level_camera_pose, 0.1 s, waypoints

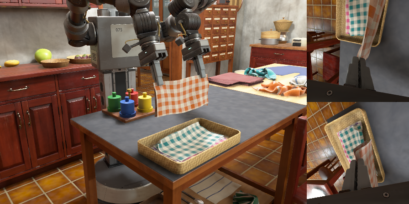R 17 205 869, 22 92 -33, -51 40 76, 2. L 181 204 978, 23 91 -33, -51 40 76, 2. Base. Camera 418, 0 30 95, 100 1 0
R504551467522592467449540576002 L545551494523591467449540576002 B500500500

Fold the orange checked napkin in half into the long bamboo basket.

R506552462522592467450540577005 L547552490523591466450541576004
